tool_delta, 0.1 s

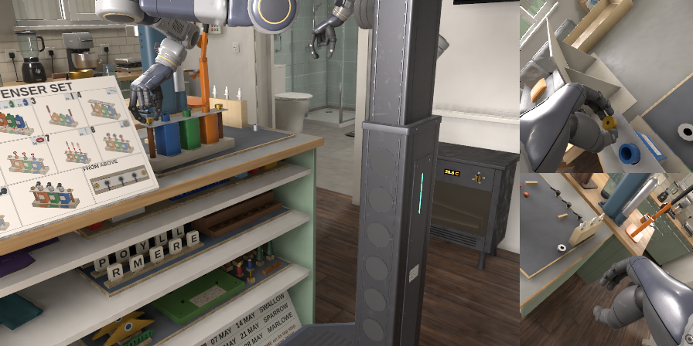R 218 100 1599, 0 100 0, -87 0 49, 34, tips 15 22 124, 24 72 126, 6 71 125, -10 40 66, -21 39 59. L -300 216 1147, 0 100 0, 80 0 60, 21, tips 15 -29 124, 24 -66 125, 6 -65 125, -10 -40 66, -21 -39 60. Base. Camera 1247, -1 32 95, 100 3 0

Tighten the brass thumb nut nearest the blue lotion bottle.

R501499501500500500501t500500500i500500500m500500500r500500500l500500499 L499500501500499502501t500500499i500502500m500501500r500500500l500500499 B500500500
